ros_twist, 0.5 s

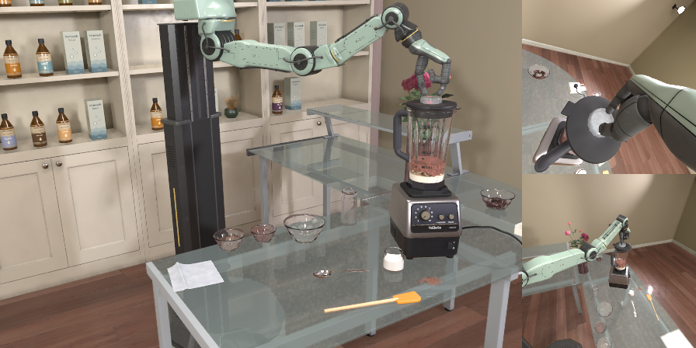R 894 156 543, 0 0 -100, 89 45 0, 13, tips 19 33 149, 20 79 150, 8 52 89, -13 48 80. Camera 1583 -1383 778, -65 70 -29, 74 68 -4

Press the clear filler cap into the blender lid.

twist: {linear: {x: 0.006, y: 0.002, z: -0.044}, angular: {x: 0.00, y: 0.00, z: 0.00}}
gripper: {position: 0.013}
thumb: {thumb_x: 0.002, thumb_y: 0.000, thumb_z: -0.002}
index: {index_x: 0.000, index_y: 0.000, index_z: 0.000}
middle: {middle_x: 0.000, middle_y: 0.000, middle_z: 0.000}
ring: {ring_x: 0.000, ring_y: 0.000, ring_z: 0.000}
